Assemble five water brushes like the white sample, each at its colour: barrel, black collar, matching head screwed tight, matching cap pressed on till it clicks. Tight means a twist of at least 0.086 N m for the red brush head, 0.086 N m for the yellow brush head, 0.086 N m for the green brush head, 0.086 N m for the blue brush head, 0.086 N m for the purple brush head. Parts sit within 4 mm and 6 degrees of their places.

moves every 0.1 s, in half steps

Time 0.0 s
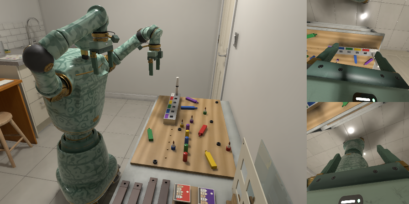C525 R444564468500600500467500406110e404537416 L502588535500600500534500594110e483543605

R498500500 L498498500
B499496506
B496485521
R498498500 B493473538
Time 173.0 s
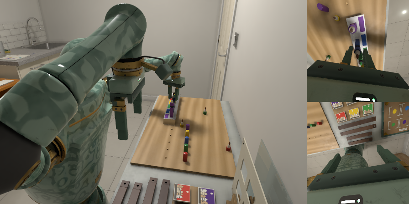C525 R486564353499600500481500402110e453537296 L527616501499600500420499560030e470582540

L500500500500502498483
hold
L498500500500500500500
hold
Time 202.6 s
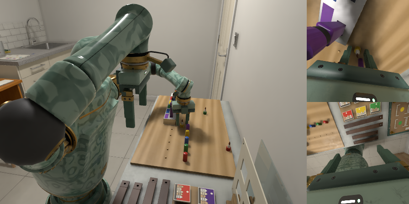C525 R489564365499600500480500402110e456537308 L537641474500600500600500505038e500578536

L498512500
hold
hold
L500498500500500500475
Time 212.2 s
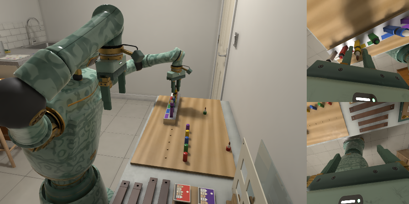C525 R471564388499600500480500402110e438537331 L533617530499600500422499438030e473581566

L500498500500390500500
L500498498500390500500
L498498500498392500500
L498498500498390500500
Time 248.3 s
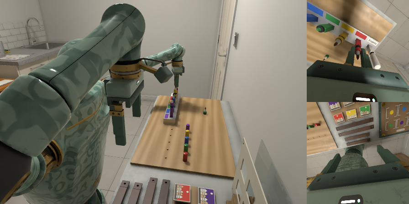C525 R486564349500600500480500402110e453537291 L536613545501600500494500600018e469583536

L502514500
L498512500
L498510500
hold
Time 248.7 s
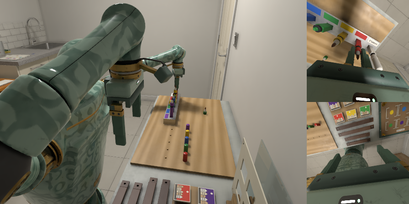C525 R486564349500600500480500402110e453537291 L537616545500600500494500600018e468583536

L498506500500506500500
L500506500500542500500
L500506500500582500500
L498506500500600500500
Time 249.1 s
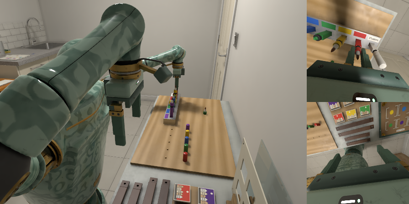C525 R486564349500600500480500402110e453537291 L537616545500600500525500597018e468583536

L498506502500604500500
L498506502500604500500
L500506500502604500500
L500506500502604498500
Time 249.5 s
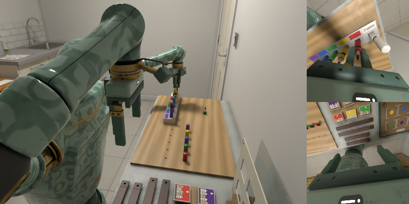C525 R486564348500600500480500402110e453537291 L537616545500600500585500552018e468583536

L498506502500606498500
L498506502500604500500
L498506502502604500500
L498506500502604498500
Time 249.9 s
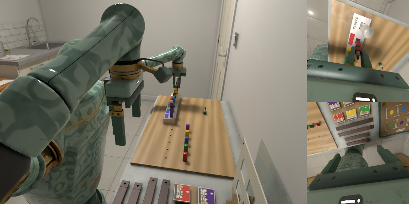C525 R486564348500600500480500402110e453537291 L537616545500600500597500476018e468583536

L498506500500604498500
L500506502500606500500
L500506502502604500500
L498506502502604498500
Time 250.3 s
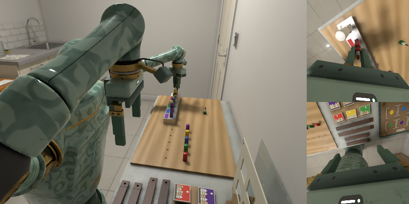C525 R486564349500600500480500402110e453537291 L537616545500600500553500415018e468583536

L498506502500604498500
L498506502500604500500
L500506500500606500500
L500506500500604500500
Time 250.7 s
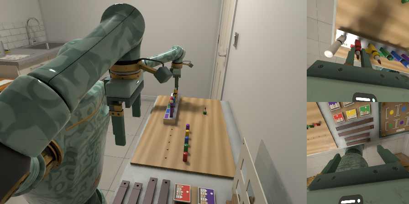C525 R486564348500600500480500402110e453537291 L537616545500600500477500403018e468584536

L498506502502596500500
L498506502500562500500
L498506502500524500500
hold
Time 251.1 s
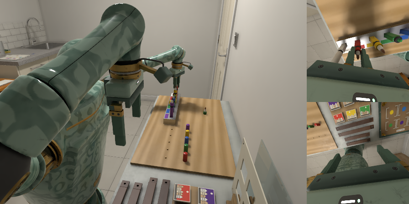C525 R486564348500600500480500402110e453537291 L536616545500600500436500423018e468584536

hold
L500506500500500500512
hold
hold
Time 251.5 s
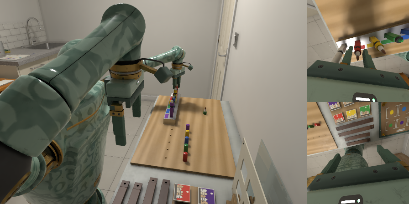C525 R486564349499600500480500402110e453537291 L537617545500600500436500423030e468584536

L498498500
L498496500500492500500
L498498500500454502500
L500498500500412502500
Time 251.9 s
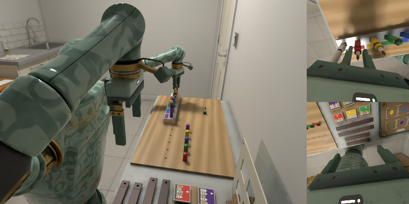C525 R486564349500600500480500402110e453537291 L536617545500600500442500419030e468584536

L500498500500394500500
L498498500500390500500
L498500500498390500500
L500498500498390500500
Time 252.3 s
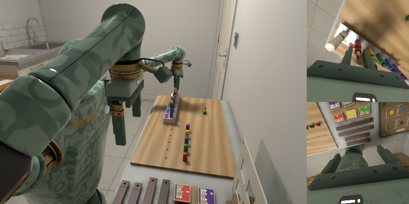C525 R486564349500600500480500402110e453537291 L536617545500600500527500404030e468584536

L500498500500390500500
L500498500500388500500
L498500500500388500500
L498500500500390502500
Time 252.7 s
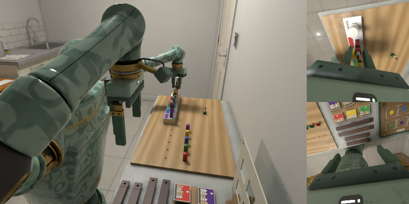C525 R486564349500600500480500402110e453537291 L537617545501600500589500455030e468584536

L498498500498390502500
L500498498498388500500
L500498500500390500500
L498498500500390500500
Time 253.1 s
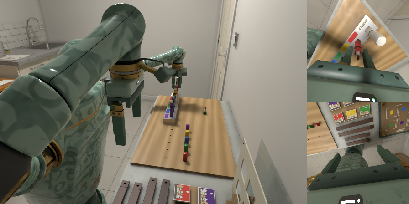C525 R486564349500600500480500402110e453537291 L537617545500600500593500536030e468584536

L498498500500388500500
L498500500498388502500
L500498500498390502500
L500498500500390500500
